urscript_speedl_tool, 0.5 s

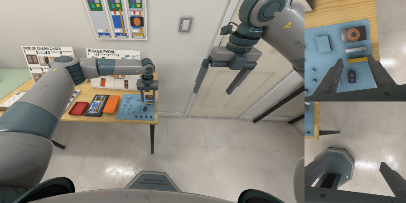R 254 290 320, 0 100 0, 100 0 -5, 128. L -29 536 485, -1 100 0, 100 1 -5, 62. Base. Camera 1378, 0 75 66, 100 0 0

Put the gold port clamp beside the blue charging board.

speedl(in_tool([0.000, -0.001, 0.000, 0.00, 0.00, 0.00]), a=5) # right
rq_move(0) # right
speedl(in_tool([-0.001, 0.003, 0.005, 0.00, 0.00, 0.00]), a=5) # left
rq_move(131) # left
set_base([0.000, 0.000, 0.000])
